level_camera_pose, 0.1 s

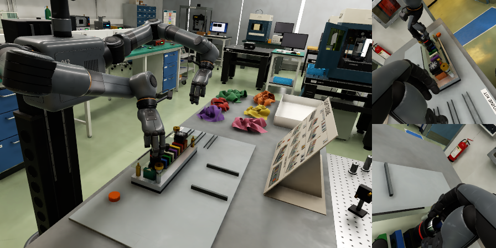R -67 422 735, 1 100 0, 34 0 -94, 30, tips 16 23 123, 26 70 124, 6 68 124, -14 43 57. L 72 356 1094, 0 100 0, 28 0 96, 38, tips 17 -19 123, 26 -74 124, 6 -74 125, -13 -40 67. Base. Camera 545, 3 40 92, 100 -7 0
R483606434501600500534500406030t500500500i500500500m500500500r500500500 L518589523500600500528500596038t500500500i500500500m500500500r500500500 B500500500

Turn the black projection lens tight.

R483606434500600500512500401030t500499500i500501500m500501500 Li501500500
